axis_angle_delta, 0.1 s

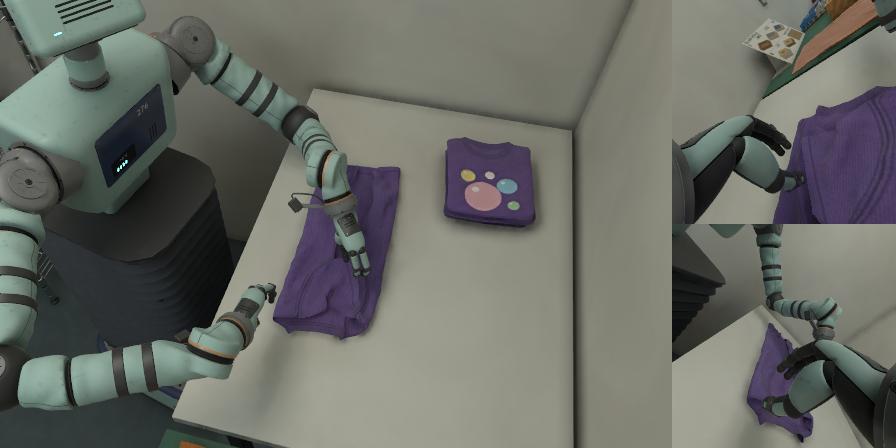R 463 -147 88, -1 37 -93, -5 93 37, 35, tips 12 15 104, 18 63 105, 3 64 105. L 566 31 67, 11 -7 -99, -83 55 -14, 33, tips 12 -17 104, 18 -62 105, 4 -62 106. Base. Camera 820 -559 1018, -27 55 -79, 90 44 0

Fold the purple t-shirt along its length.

right position: 0.1 -0.4 -0.1; rotation: 0.50 0.65 -0.58 0.4; gripper: 3.6; thumb: 0.0 0.0 0.0; index: 0.0 0.0 0.0; middle: 0.0 0.0 0.0
left position: 0.7 -1.5 0.0; rotation: 0.02 0.02 -1.00 2.5; gripper: 3.4; thumb: 0.0 0.1 0.0; index: 0.0 -0.1 0.0; middle: 0.0 0.0 0.0
base: 0.0 0.0 0.0
